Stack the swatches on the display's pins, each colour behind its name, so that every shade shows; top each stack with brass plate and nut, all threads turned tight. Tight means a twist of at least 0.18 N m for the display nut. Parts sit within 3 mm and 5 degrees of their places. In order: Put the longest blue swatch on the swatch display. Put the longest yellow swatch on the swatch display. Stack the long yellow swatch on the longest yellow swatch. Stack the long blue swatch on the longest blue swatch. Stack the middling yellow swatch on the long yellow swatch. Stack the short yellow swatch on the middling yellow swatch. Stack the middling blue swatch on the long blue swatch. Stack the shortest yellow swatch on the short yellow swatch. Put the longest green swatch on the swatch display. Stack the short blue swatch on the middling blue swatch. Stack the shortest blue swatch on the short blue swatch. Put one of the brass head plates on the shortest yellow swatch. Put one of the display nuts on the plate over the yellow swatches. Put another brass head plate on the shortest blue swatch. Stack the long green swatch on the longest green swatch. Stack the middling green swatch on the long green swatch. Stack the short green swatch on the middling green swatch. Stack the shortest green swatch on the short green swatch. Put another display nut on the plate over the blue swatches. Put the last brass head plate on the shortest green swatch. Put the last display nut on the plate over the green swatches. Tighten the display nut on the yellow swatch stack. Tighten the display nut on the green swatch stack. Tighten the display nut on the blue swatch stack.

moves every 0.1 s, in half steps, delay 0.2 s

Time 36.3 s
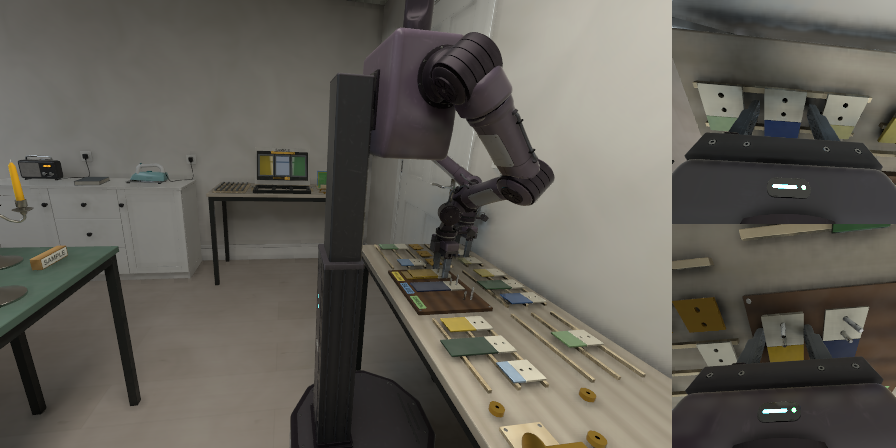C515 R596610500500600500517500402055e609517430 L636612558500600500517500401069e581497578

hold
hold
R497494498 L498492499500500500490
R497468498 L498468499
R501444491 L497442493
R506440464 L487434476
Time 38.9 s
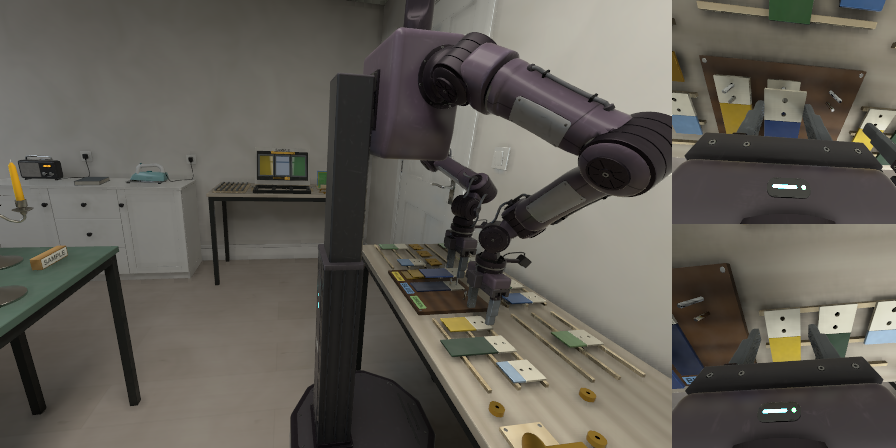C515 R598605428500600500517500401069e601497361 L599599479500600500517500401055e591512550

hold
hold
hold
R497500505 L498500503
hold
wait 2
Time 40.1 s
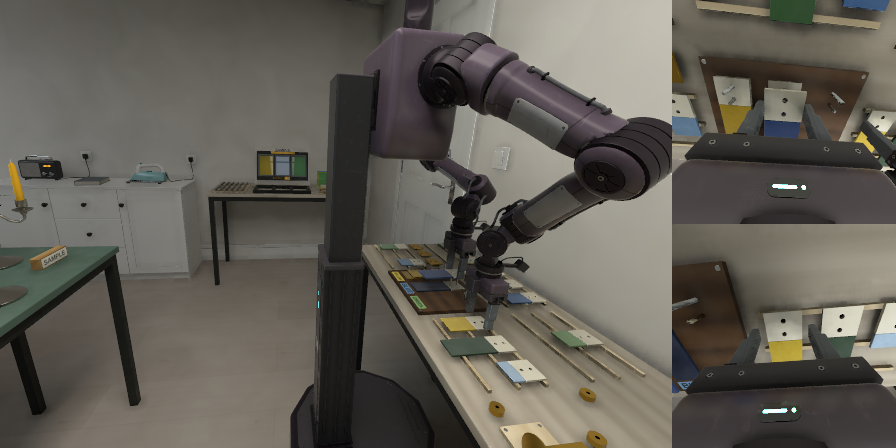C515 R598609428500600500517500401069e601499362 L599601479500600500517500401055e591512551

R496506502 L499540502
L497538501
L497526501
L499512502
hold
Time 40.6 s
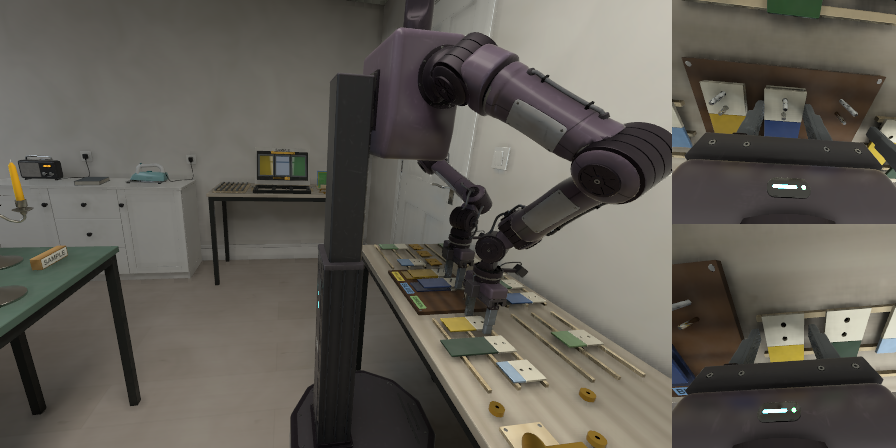C515 R598612428500600500517500401069e601500363 L599609479500600500517500401055e589514550

L497500501
R500498500500500500475 L497500501501500498514
hold
R497500501
hold
hold
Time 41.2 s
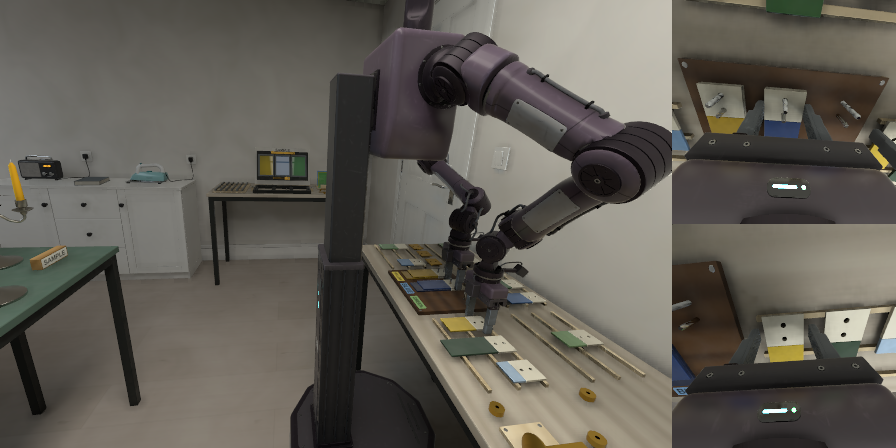C515 R598612428500600500517500401069e601500363 L599610479500600500517500401055e589515550

L499500502
R499494502498500499490 L499494502
R499470502498500499490 L499470502
R499444506500500500500 L504444505e515480509
R502434524 L528440519
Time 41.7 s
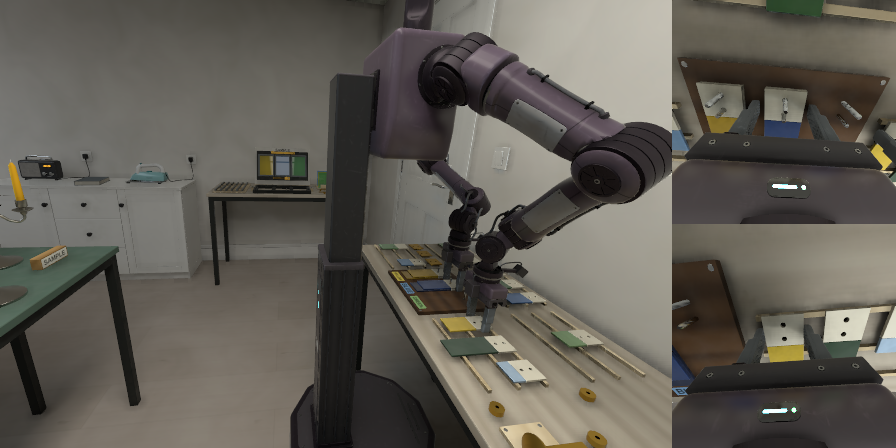C515 R598612428500600500517500401055e601500363 L599610479500600500517500401069e589515550

R508438549 L555450536
R513462578e548524564 L576472551
R514486600e553538591 L587490560
R511498609e544544604 L591498562
R503500610e533540607 L592500561
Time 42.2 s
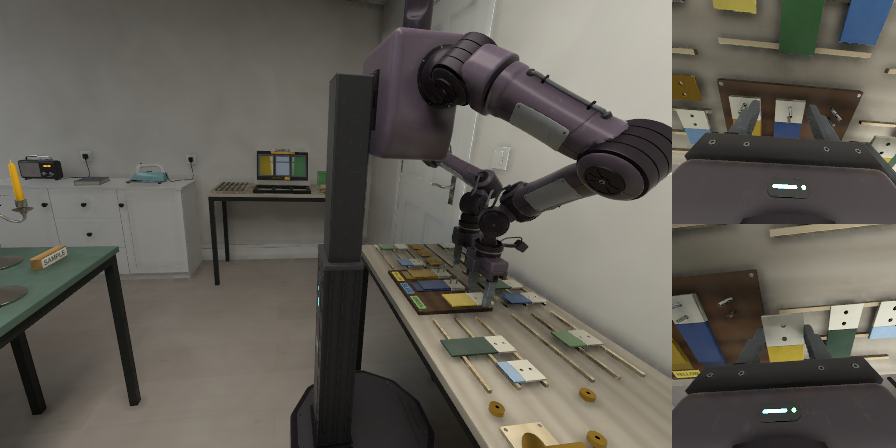C515 R600598438500600500517500401055e606500368 L610597486501600500517500401069e592508555

R495500607e524534606 L591498558
R491500607e516530608 L589498557500500500500
R487500607e509524608 L588504556
R482502606e500520608 L583512553
R480502605e492514605 L557530537
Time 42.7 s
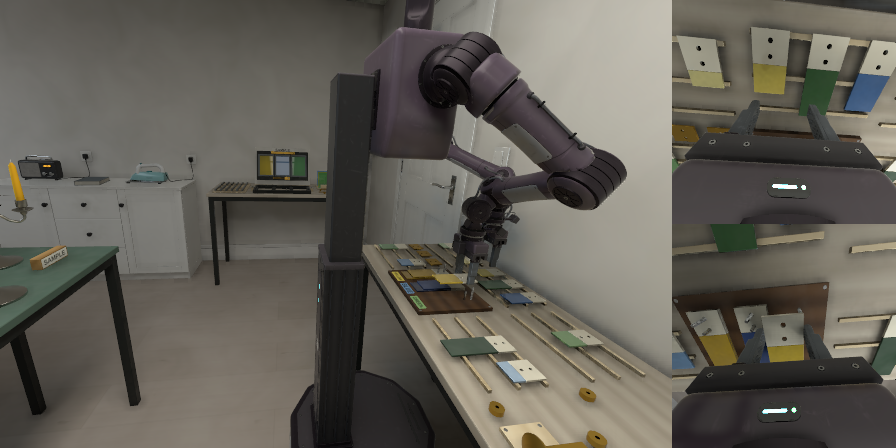C515 R601598468500600500517500401055e615511398 L636598503500600500517500401069e596501558

R478502601e488508600 L528544519
R480500586 L507530504
R483500562 L498508499
R490502531
R496506510
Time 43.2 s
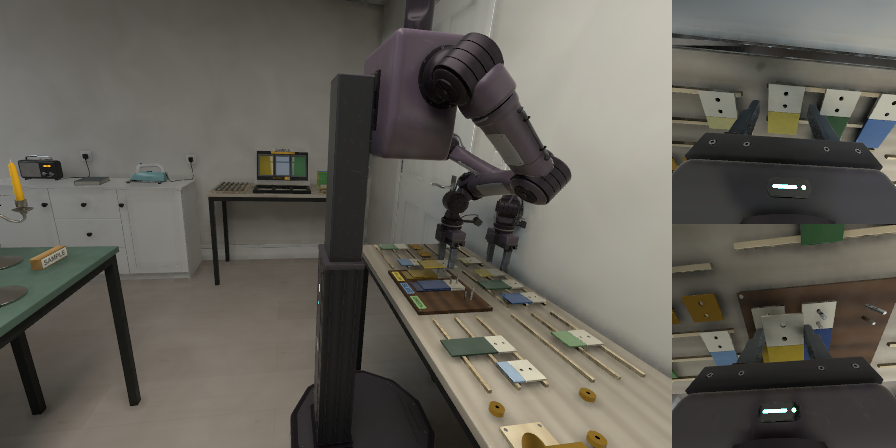C515 R597599496500600499517499401055e613514426 L650605511499600500517500401069e599501553

hold
hold
hold
hold
hold
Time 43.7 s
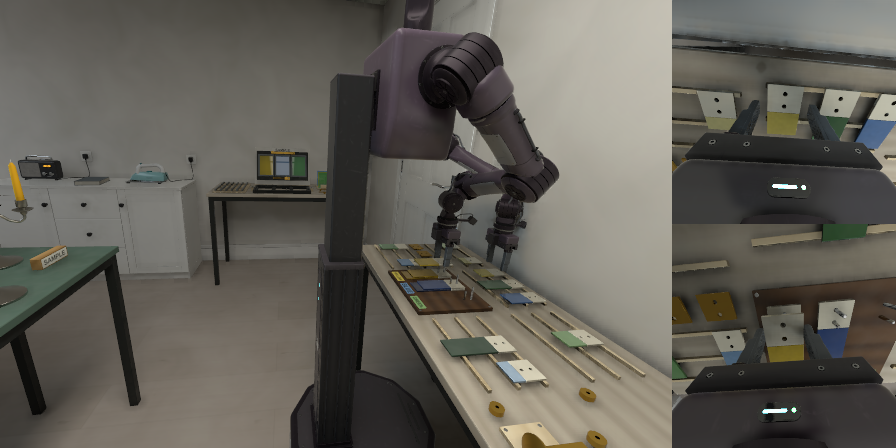C515 R596600501500600500517500401055e611515431 L650605511500600500517500401069e599501553

hold
R499500495 L498498496
R500500493
L498498496
hold
hold
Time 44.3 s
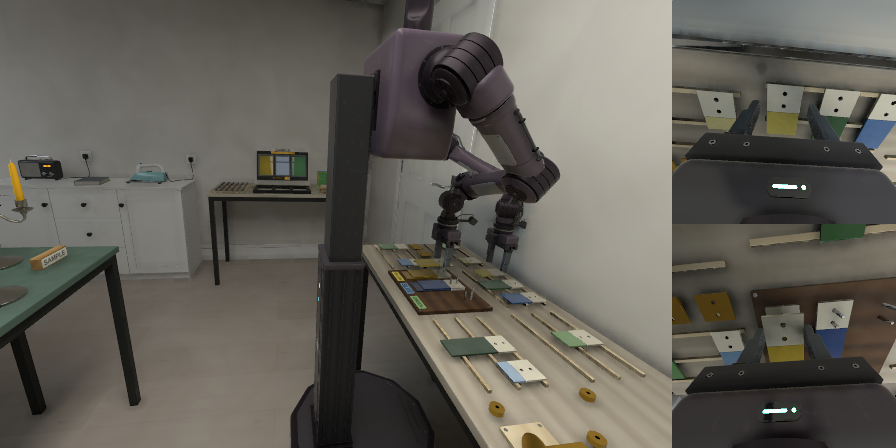C515 R596600500500600500517500401055e611515430 L650605511500600500517500401069e599501553

hold
R498500499 L498514499
R498502499 L498528499
R498506499 L497528498
R498512499 L498520496
R498526499 L498512499
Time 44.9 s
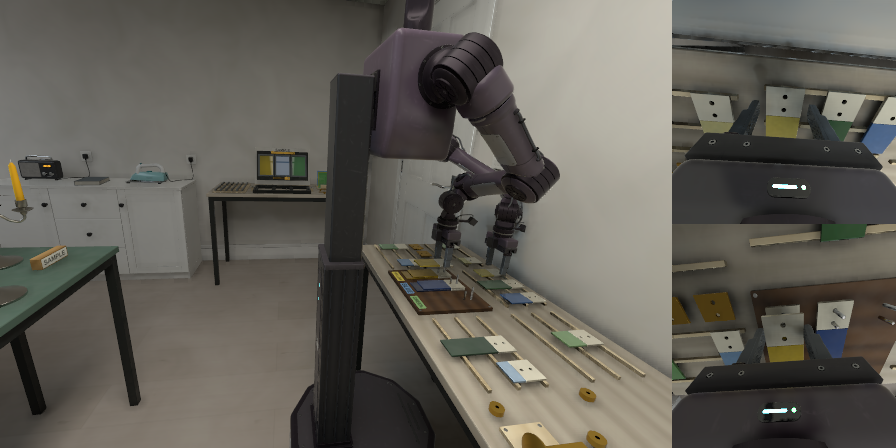C515 R596600500500600500517500402055e611515430 L650609511500600500517500401069e599502551

R498536499 L498506499
R499532497
R499522497
hold
R497502498
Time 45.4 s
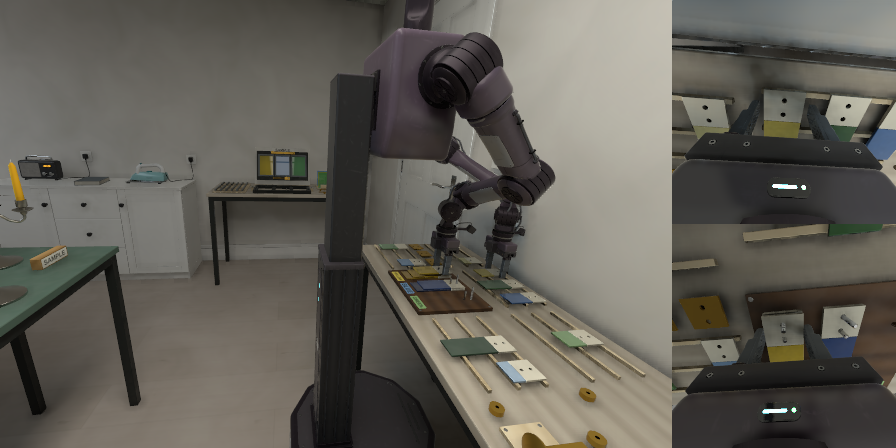C515 R596608500500600500517500402055e609516430 L650612511500600500517500401069e599504549

hold
R499498497500500500514 L498498499500500500475
hold
hold
hold
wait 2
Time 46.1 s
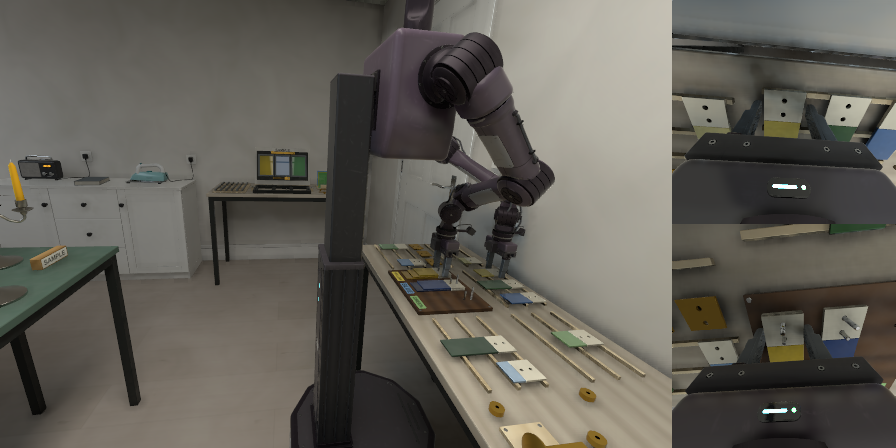C515 R596609500500600500517500401057e609517430 L650612511500600500517500401057e599504549

R498496499
R498474499
R502450492 L497492498
R517446468e526482469 L497468498
R532454444e533478445 L495444501
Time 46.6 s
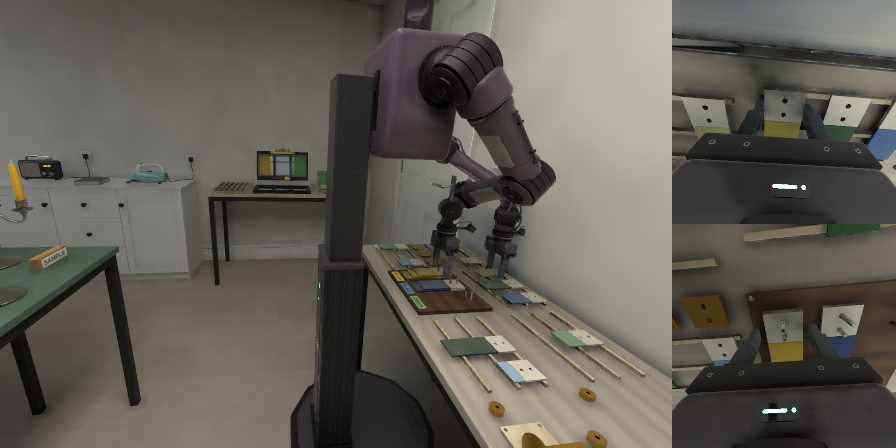C515 R596605500500600500517500402069e609516430 L650612511500600500517500401055e599504549

R543474426e529482426 L475434510
R549492415e522484415 L448438520
R557500415e517480414 L422462532
R562498421e513476421 L404486538
R572498432e512474435 L392500528
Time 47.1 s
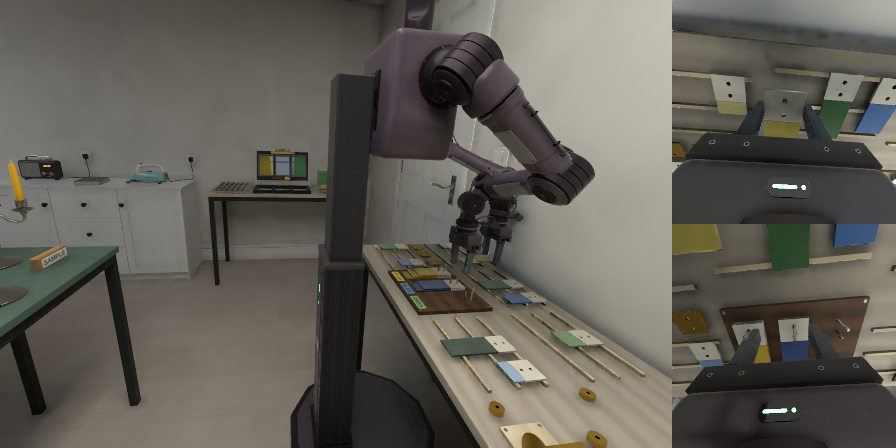C515 R607597482500600500517500401069e616512414 L642598514501600500517500401055e595499561

R581500444e511472451 L388502511
R591500459e514474473 L393502484
R596498474e515476495 L401502458e479512508
R599498488e518480513 L409504438e496520488
R601500496e518482528 L420504428e505530473
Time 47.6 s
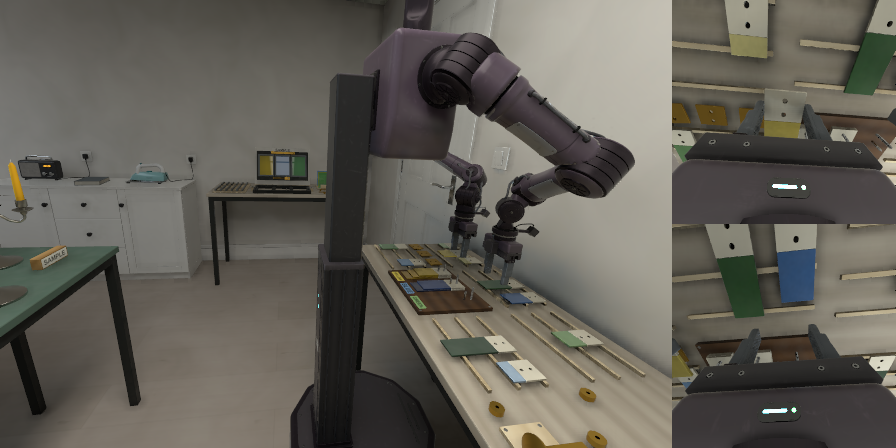C515 R629597467500600500517500402069e619505398 L613598516500600500517500401055e581499577

R598506501e517486541 L435502434e510530469
R588514502e513490548 L450502448
R558530500 L471504471
R528540501 L489506491
R505530499 L498504499
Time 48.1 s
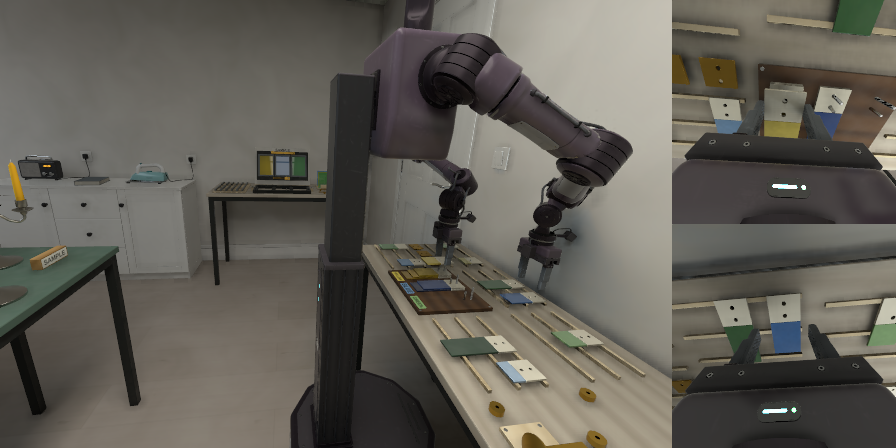C515 R655600466500600500517500401069e624501405 L596599500500600500517500401055e581506571

hold
hold
hold
R498498499
hold
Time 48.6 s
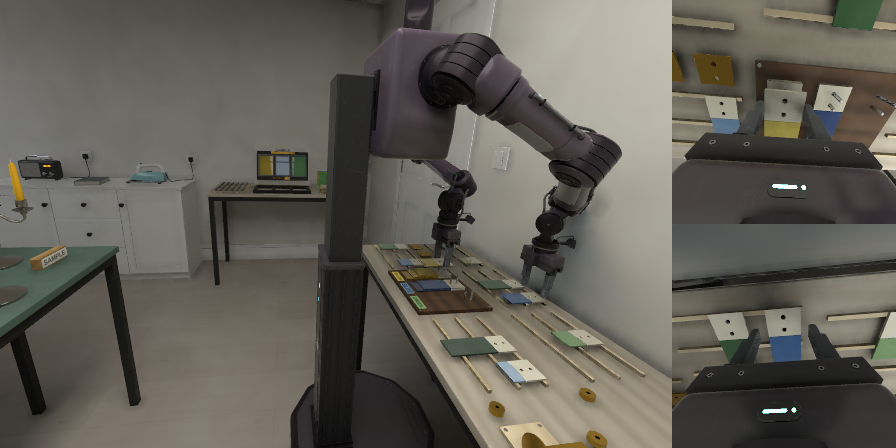C515 R657605466500600500517500402069e623502409 L595600500500600500517500401055e581507570

L499500502
L499500502
hold
hold
R498516499 L498502499
R498530499 L500504500
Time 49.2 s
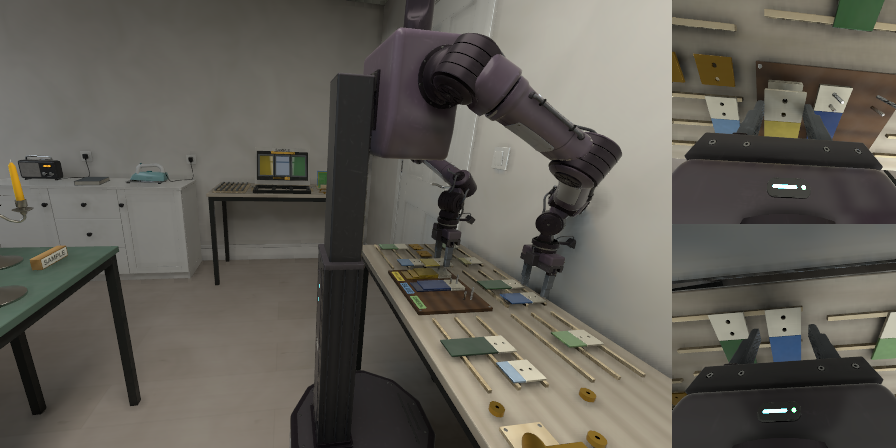C515 R657605466500600500517500402069e623502409 L596600500500600500517500401055e581507570

R496530500 L500508500
R497520501 L498512499
R498512499 L497522498
R498506499 L498528499
L498526499
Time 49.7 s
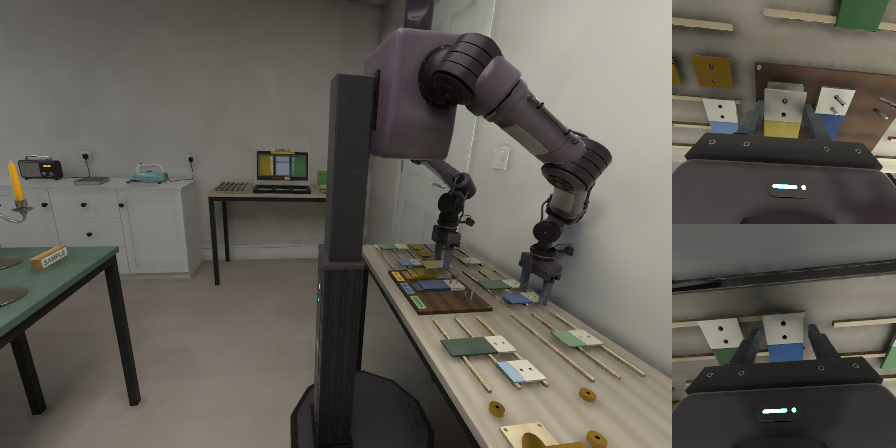C515 R657612466500600500517500401069e622505412 L596602500500600500517500401055e581507570

L500518500
L498508499
L498502499
hold
R498498499500500500475 L498500499500498500514
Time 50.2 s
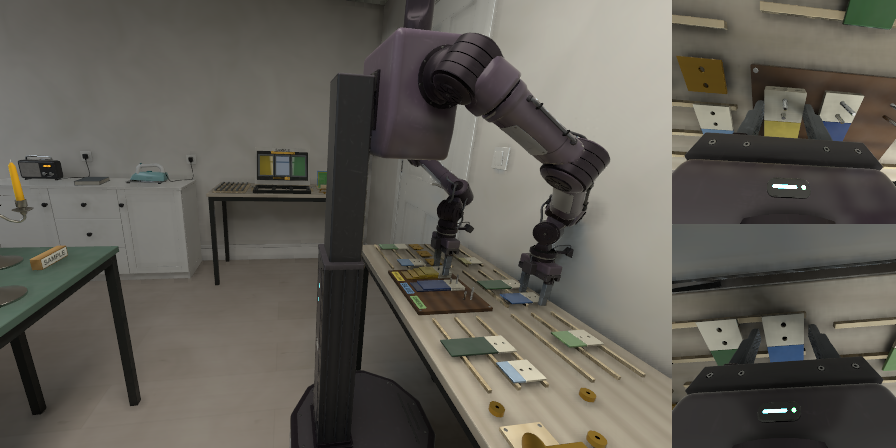C515 R657612467500600500517500402069e621505413 L596608500500600500517500401055e580509569

hold
hold
hold
hold
hold
R497494498501500498490 L498494499
